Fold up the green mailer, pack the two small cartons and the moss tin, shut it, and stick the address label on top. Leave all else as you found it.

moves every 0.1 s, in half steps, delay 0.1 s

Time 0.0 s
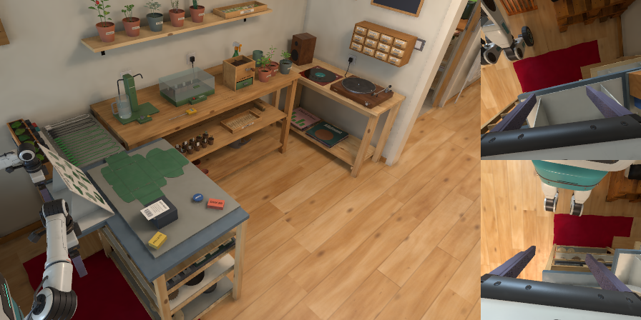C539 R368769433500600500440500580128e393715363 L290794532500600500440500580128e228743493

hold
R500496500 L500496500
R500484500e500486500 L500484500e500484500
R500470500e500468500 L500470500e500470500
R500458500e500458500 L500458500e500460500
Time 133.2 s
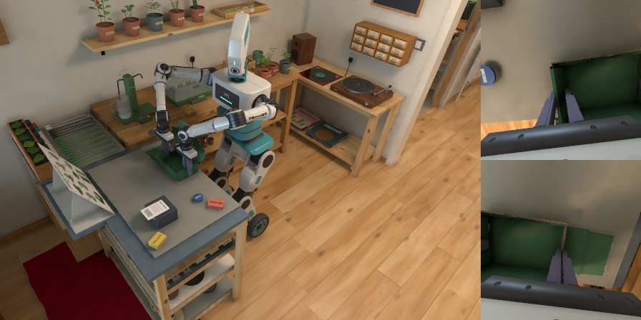C539 R408816645501600500430500572003e399716712 L444816609501600498430501572022e506714590

hold
hold
L498502498
hold
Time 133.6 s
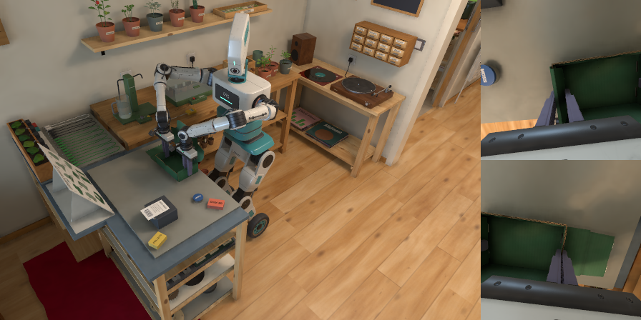C539 R408816645500600500430500572002e399716712 L444816609501600498430502572022e506714590

hold
R494528501
R494532501
R494534501
R494534501
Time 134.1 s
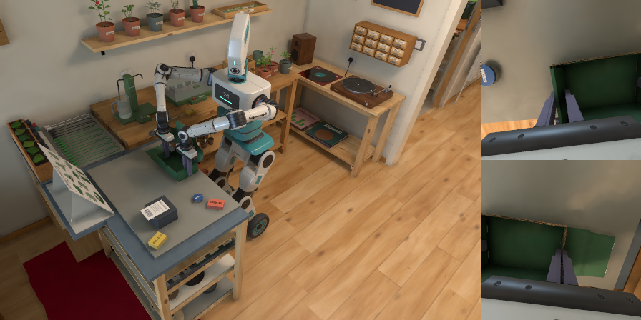C539 R407817645500600500430500572003e399716712 L444816609501600498430502572022e506714590

hold
hold
hold
hold
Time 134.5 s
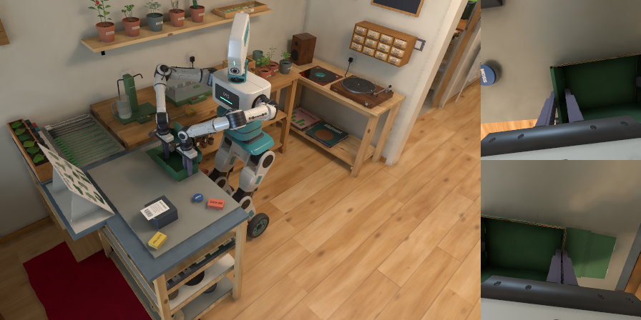C539 R407818645500600500430500572002e399717711 L444816609501600499430502572022e506714590

hold
L497502495500500498496
L497500493
L495500493
L495500493500500500482
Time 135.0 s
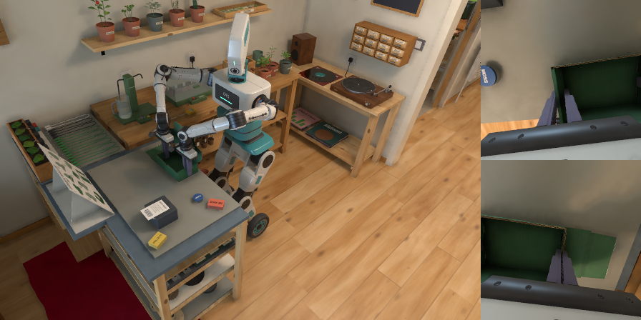C539 R407818645500600500430500572002e399717711 L444816608501600499430502572018e506714590

hold
L494502499
hold
R496522501
R498512502
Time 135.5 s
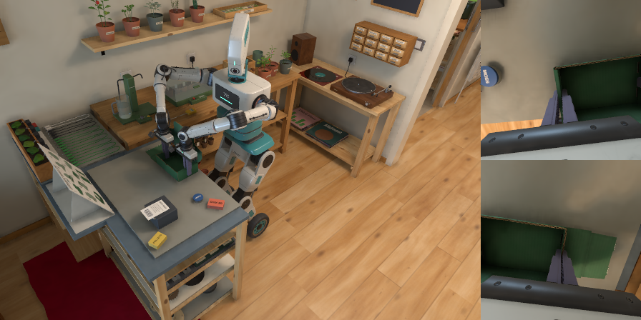C539 R407818645501600500431500572002e399717711 L444816607501600499430501572008e507714590

R500502502500500502520
R502500502
hold
R502498500
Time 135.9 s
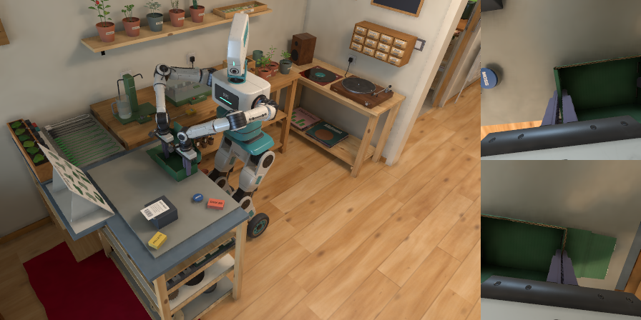C539 R407818645500600500431500572002e399717712 L443816607501600500431501573008e507714590

hold
hold
hold
hold
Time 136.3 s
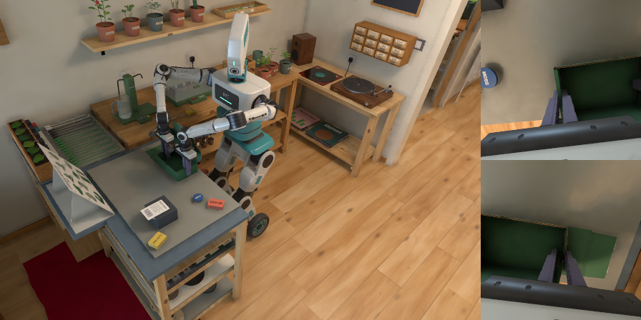C539 R407818645500600500431500572022e399716712 L443816607501600500431501572008e507714590

R498498500502500498500
R493478494508500492500
R486452491516500483478
R477430493519500471500
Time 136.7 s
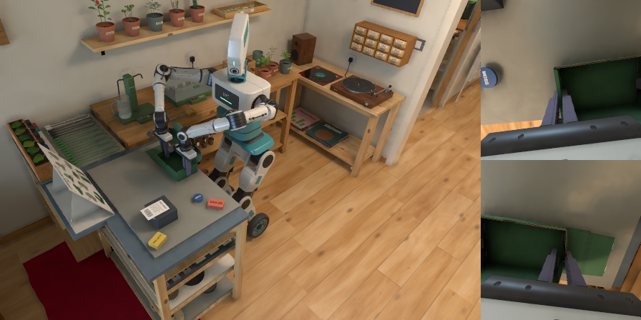C539 R406814645504600504431500572022e399717711 L443816607501600500431501572008e507714590

R471420502512502464500
R465444527485506466500
R462478553457510472500e455510648
R458500571446510476500
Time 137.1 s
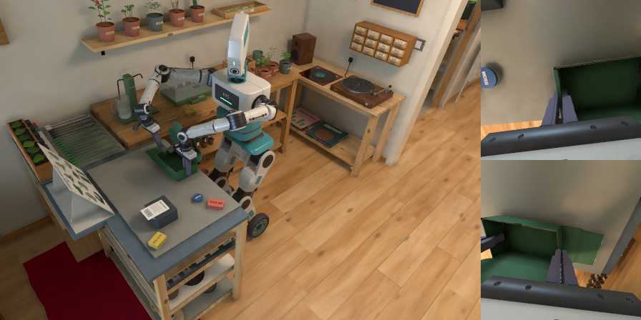C539 R399801648528596501434518573000e397719714 L443816607501600500431501572008e507714590

R456512578447508478500
R458520581452506477500
R457526583456504478500
R460536581460502479500
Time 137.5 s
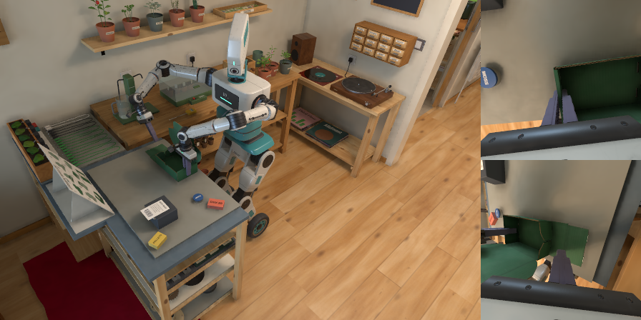C539 R390803665543582464445556562000e393728751 L443816607501600500431501572008e507714590

R467544575465502482500
R483550551478502489500
R498552526491500496500
R505532507
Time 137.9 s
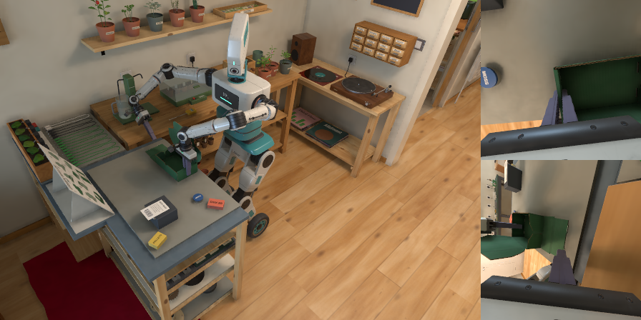C539 R384813679551567446453574548000e396739766 L443816607501600500431501572008e507714590

R502512500
hold
hold
hold
L502500498505498505500
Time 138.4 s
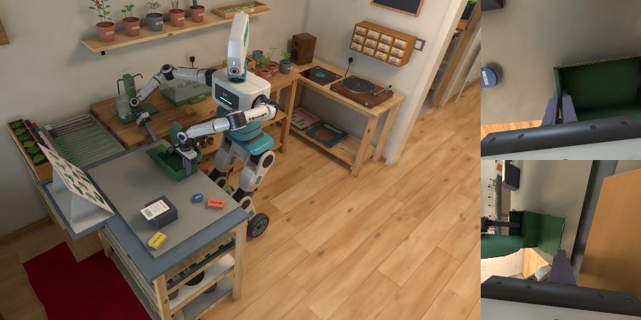C539 R384816679551567446453574548000e397740766 L443816607501600500431501572008e507714590

L503500497512498511500
L503500497517500514500
R503500497 L503500497517500516500
R511500478500500498500
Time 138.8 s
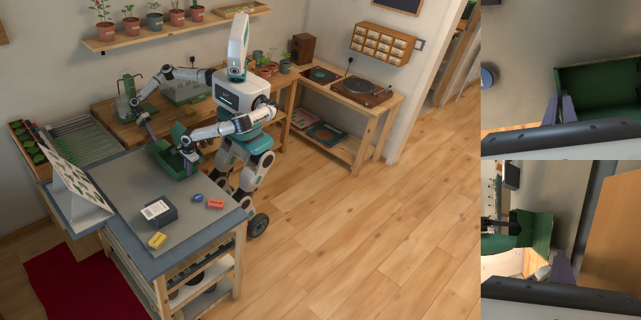C539 R385816679551567446453574548000e397740766 L444816607491599510431486571008e516716584

R522498458498500498500 L500500500
R528500447498502498500e491496476
R528498445498502498540
R518478455492500492540 L500500500497500497500
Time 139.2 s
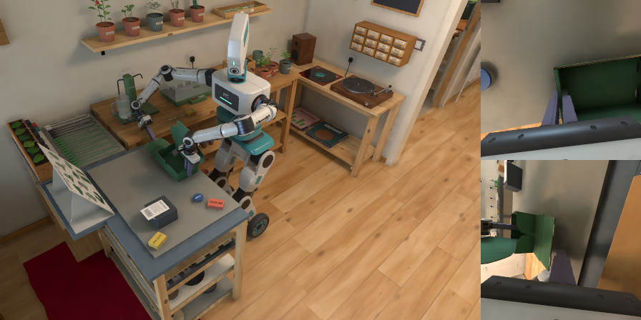C539 R390816670552566446455575548000e395740762 L444816607490599511431485571008e516716583

R512464466486500489540 L498500502493500492500
R514464466488500489540 L497500503490500490500
R522468458492500492540 L497500505488502489500
R529470451495500495539 L496500507488502489500
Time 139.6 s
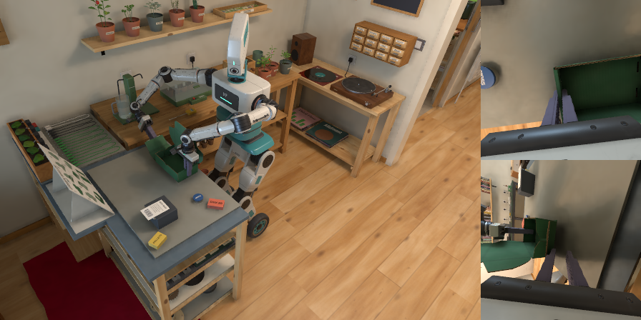C539 R393810662557558441460582542037e394741759 L444816607495600505429493570008e512715586

R531472452497500497519 L501502504487504487500
R534480456498500500500
R533488460500502500493
R530492466
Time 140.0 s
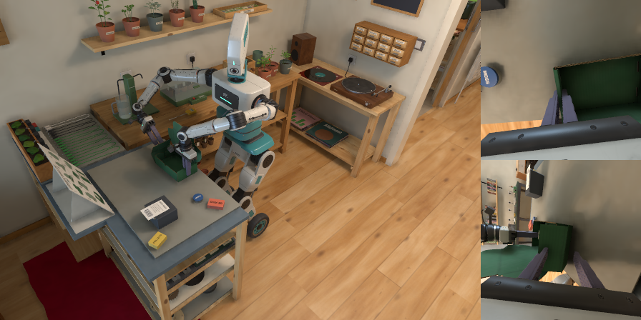C539 R401804651557556440462583541058e393740754 L443816607501600499430501571008e507714590

R524496475500500500493
R519498480502500502500
R519500480503500505495
R516502483508500508500
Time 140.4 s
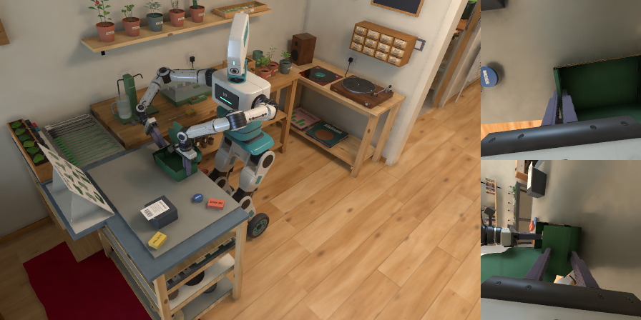C539 R405803646557557441461582541047e393740753 L443816607501600499430501571008e507714590

R513504487515500514500e495468478
R508506492520500519500e496456472 Le497498503
R505508495524500522495
R502508498525500524500
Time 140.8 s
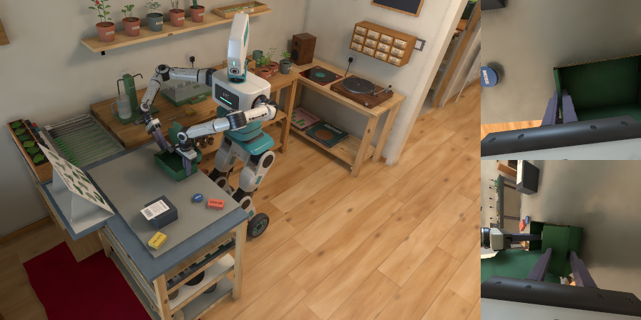C539 R408804644549570448452571551042e392734748 L443816607501600500430501571008e507714590

R502508498527500524500
R502512498527500524500
R500514498527498524500
R500514500527498524500
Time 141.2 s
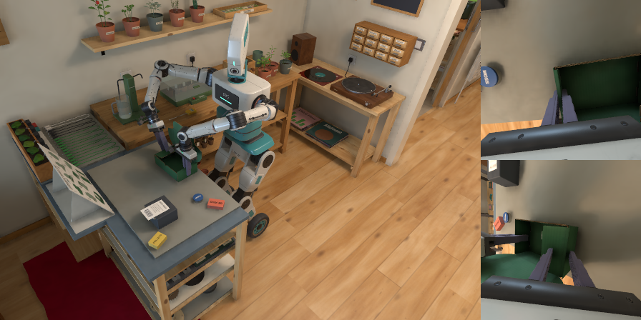C539 R408806643535587464440550563042e392723739 L443816607501600499430501571008e507714590

R500514500525500524500
R500512500523500524500
R500510500522500521500e514482448
R500506500514500511500
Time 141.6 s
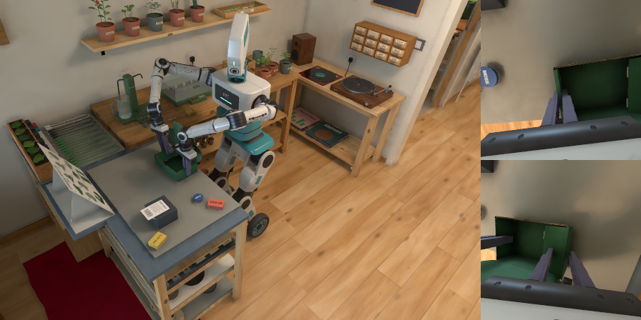C539 R408808643518597481433526570042e396714726 L443816607501600499430501571008e507714590

hold
R500502500
hold
hold
R495514503512500511497
